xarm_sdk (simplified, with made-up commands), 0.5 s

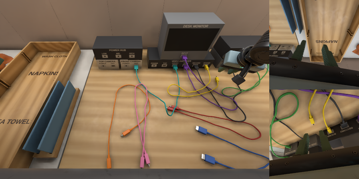R 585 -400 75, 47 -17 -86, 34 94 0, 29. L 461 389 235, 26 -7 -96, 26 97 0, 45. Base. Head 0 53. Camera 211 0 429, 60 0 -80, 0 -100 0
right.set_servo_cartesian([584.7, -400.4, 75.1, -179.8, 30.2, 160.5])
right.set_gripper_position(222)
left.set_servo_cartesian([460.6, 389.2, 235.4, 179.8, 15.4, 164.8])
left.set_gripper_position(350)
base.move(0.0, 0.0, 0.0)
head.move(0.1, 53.0)

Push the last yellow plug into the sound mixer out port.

right.set_servo_cartesian([582.9, -400.4, 57.0, -179.8, 29.9, 160.4])
left.set_servo_cartesian([460.6, 389.2, 235.4, 179.7, 15.4, 164.8])
base.move(0.2, 0.0, 0.0)
head.move(0.1, 52.8)
